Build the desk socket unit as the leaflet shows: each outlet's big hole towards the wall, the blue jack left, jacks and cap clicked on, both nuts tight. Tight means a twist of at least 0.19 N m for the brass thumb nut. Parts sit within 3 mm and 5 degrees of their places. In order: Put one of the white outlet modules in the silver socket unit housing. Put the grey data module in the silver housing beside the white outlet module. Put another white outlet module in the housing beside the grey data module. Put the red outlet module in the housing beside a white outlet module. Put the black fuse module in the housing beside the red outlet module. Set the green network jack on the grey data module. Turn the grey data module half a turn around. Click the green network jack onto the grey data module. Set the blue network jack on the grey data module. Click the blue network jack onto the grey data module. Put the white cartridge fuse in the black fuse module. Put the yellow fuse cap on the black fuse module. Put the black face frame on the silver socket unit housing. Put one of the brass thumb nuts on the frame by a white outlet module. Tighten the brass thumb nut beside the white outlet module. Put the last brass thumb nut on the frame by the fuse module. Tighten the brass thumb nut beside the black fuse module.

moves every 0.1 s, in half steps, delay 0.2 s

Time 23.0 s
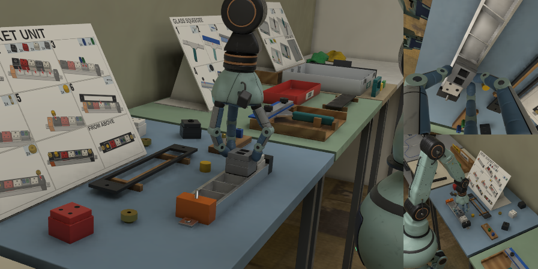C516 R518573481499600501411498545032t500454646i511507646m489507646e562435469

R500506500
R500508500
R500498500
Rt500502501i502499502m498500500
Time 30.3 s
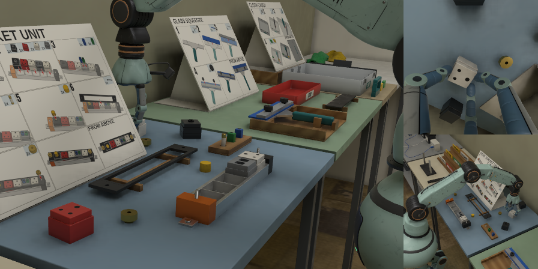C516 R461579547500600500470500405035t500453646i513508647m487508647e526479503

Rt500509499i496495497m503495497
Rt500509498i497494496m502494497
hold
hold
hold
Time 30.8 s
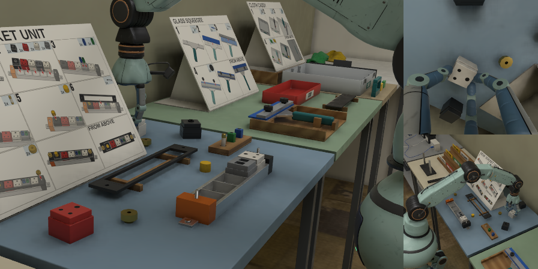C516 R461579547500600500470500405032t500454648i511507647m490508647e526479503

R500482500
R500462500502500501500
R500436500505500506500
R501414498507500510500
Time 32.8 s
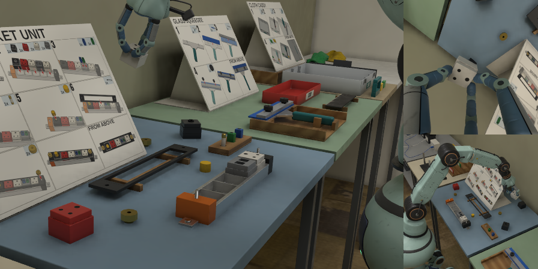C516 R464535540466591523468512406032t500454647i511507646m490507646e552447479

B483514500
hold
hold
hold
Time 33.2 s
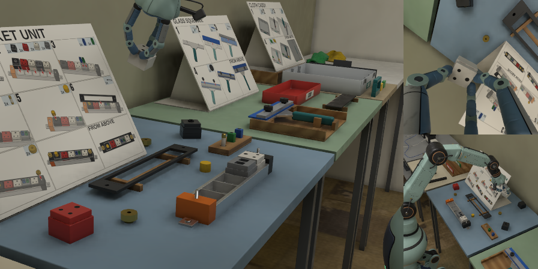C516 R468535530466591523468512406032t500454647i511507646m490507646e556446469

hold
hold
hold
hold
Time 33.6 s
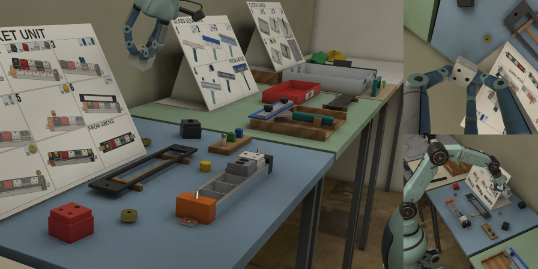C516 R468535531466591523468512406032t500454647i511507646m490507646e556447470

R515508479493516503500
R532516454485534507500
R549522431477550511500
R563530415472562512500
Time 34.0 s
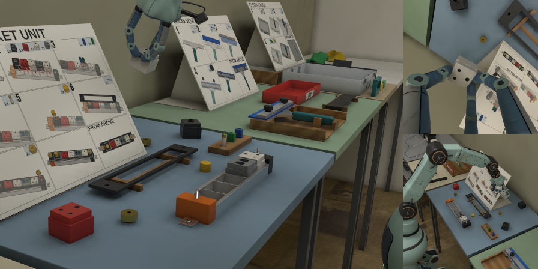C516 R470536528467592522460508409032t500454647i511507646m490507646e557446469

R567536408470568511500
R569538406470572511500
R567540405469572510500
R567542405468572507500
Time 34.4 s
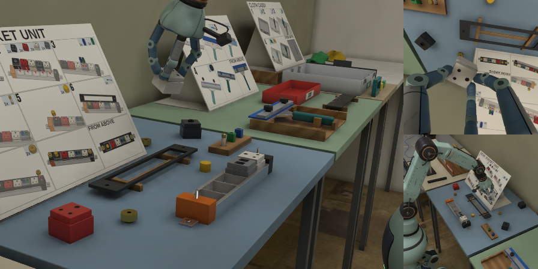C516 R486544506468593519419483444032t500454647i511507646m490507646e568437459

R569544406468574500500
R569544406467574491500
R564544410468572480500
R557544416469570471500
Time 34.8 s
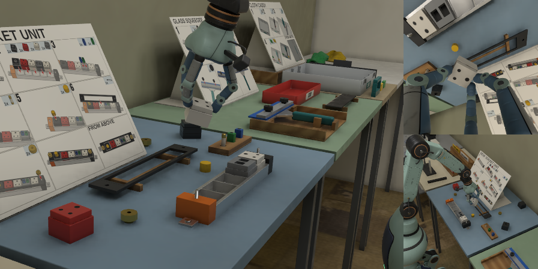C516 R502554486476596512403476501032t500454647i511507646m490507646e575434453

R542544437478554472500
R527540458486534478500
R513524478492516487500
hold
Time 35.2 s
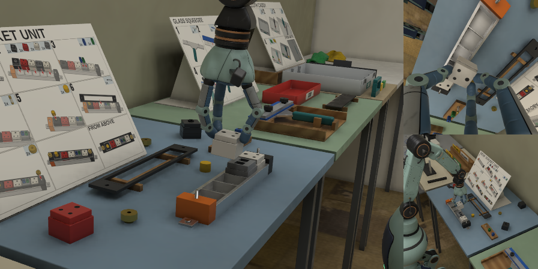C516 R512564471498600502409497542032t500454647i511507646m490507646e569436453

hold
hold
hold
hold
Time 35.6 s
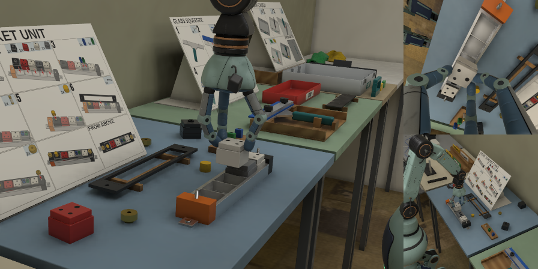C516 R513564470500600500410500544032t500454647i511507646m490507646e568436454

R499500502
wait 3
R499514502498500499500
R500528503
R500532503498500499500
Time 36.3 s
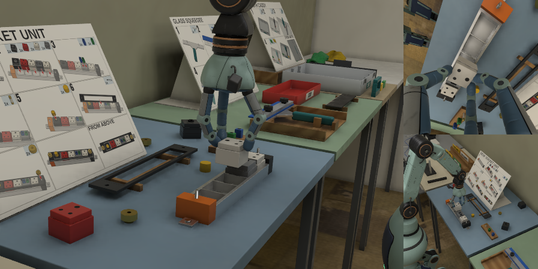C516 R513565470500600500410500544032t500454647i511507646m490507646e568436454

R500526500
R501514498
R501504498
hold
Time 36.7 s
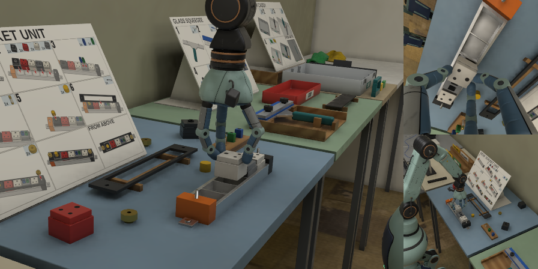C516 R513571471501600499410501544032t500454647i511507646m490507646e563439456

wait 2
R500502500
R500504497
R500506497
R500506500
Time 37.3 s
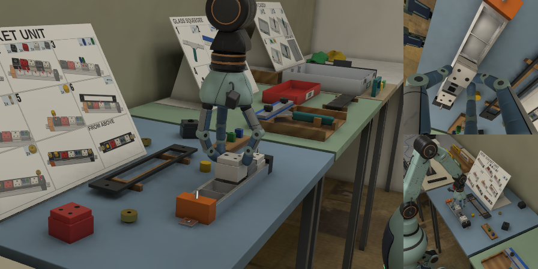C516 R513572470500600499410501544032t500454647i511507646m490507646e562439456

R502506501
R500504500
R500504500
R500506500
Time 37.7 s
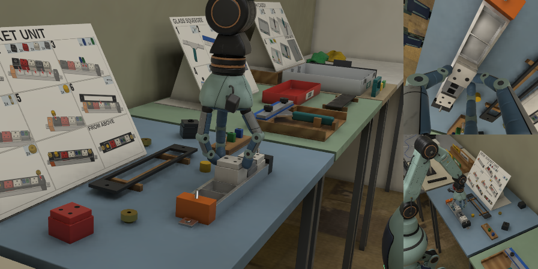C516 R513573470501600499410501544032t500454647i510507646m489507646e561439456

R500508500
R500508500
R500508500
R500510500
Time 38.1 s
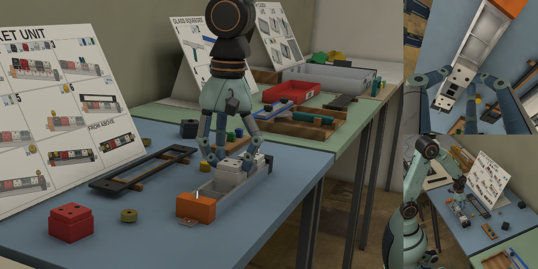C516 R513575470501600499410501544032t500454647i510507646m489507646e560440457

R500510500
R500508500
R500508500
R500506500
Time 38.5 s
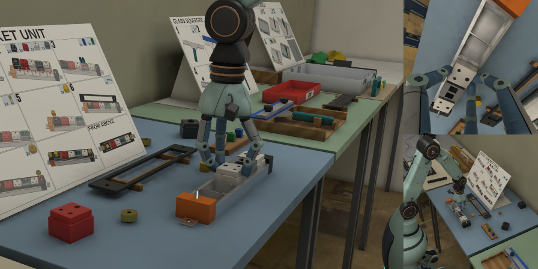C516 R513576470501600499410501544032t500454647i510507646m489507646e559441457

R500504500
R500500500
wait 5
Rt500483499i508505499m492505499
Rt500473497
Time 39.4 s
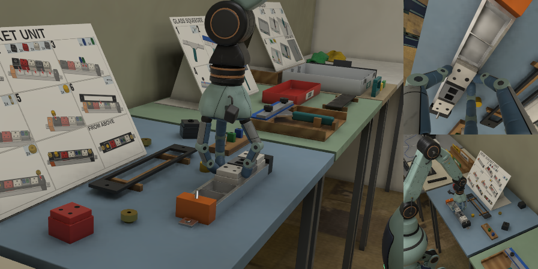C516 R513577470501600499410501544031t500454647i510507646m490507646e558441457

Rt500470496i508505499m492505499
Rt500496500i506503501m494503501
Rt500512502i503501502m497501502
Rt500516502i501500502
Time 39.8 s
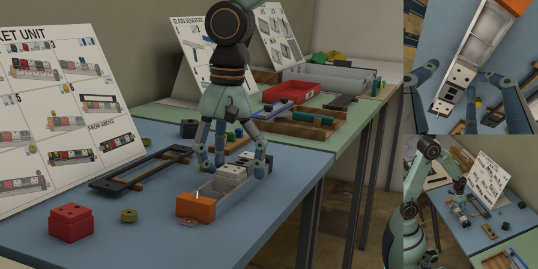C516 R513577470501600499410501544062t500427644i518512645m481512645e558441457

Ri500499501m500499501
Rt500504500
Rt500502500
hold
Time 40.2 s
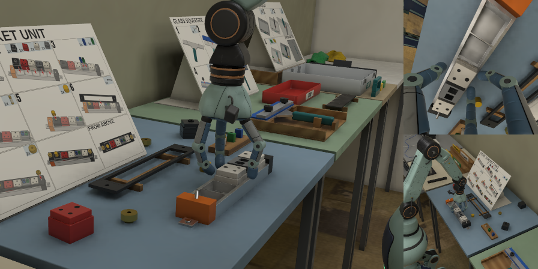C516 R513577470501600499410501544053t500443646i520512647m480512647e558441457

hold
R498480499
R493460493500506503500
R471458472502528511500
R447468450503554517500
R428476432499570519500
